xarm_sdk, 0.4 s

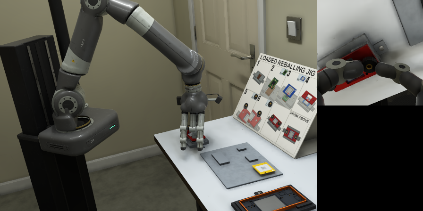R 500 184 49, 0 0 -100, 22 -98 0, 16, tips 0 -22 158, 30 109 169, 0 18 161, -30 109 169. Base. Camera 1036 -916 644, -50 79 -35, 86 49 -13
arm.set_servo_cartesian([500.0, 183.8, 49.0, -179.8, 0.0, 12.5])
arm.set_gripper_position(90)
arm.move_thumb(0.0, -21.8, 158.2)
arm.move_index(30.3, 108.6, 169.0)
arm.move_middle(0.0, 17.6, 160.5)
arm.move_ring(-30.3, 108.5, 169.0)
base.move(0.0, 0.0, 0.0)

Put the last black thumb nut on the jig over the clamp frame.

arm.set_servo_cartesian([498.5, 183.4, 48.8, -179.8, -0.1, -36.9])
arm.set_gripper_position(8)
arm.move_thumb(0.0, -19.1, 156.8)
arm.move_index(30.3, 108.5, 169.1)
arm.move_middle(0.0, 13.9, 159.2)
arm.move_ring(-30.3, 108.6, 168.9)
